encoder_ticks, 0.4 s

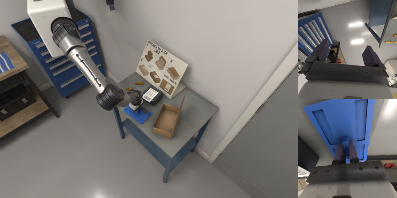R joints 35 66 -91 99 52 -46 111, 306 -414 883, 0 0 -100, -88 -47 0, 13. L joints 63 75 -59 124 88 -98 46, 400 379 1274, 0 0 -100, 0 -100 0, 94. Torso joints 584. Base. Camera 116 -1109 1949, 23 56 -79, 92 -39 -1
2451,2802,1012,3176,2639,1525,3310,13,2768,2906,1380,3455,3044,933,2575,94,584,0,0,2048

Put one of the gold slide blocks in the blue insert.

2422,2814,1025,3186,2620,1536,3398,6,2768,2906,1380,3455,3044,933,2575,94,585,0,0,2048
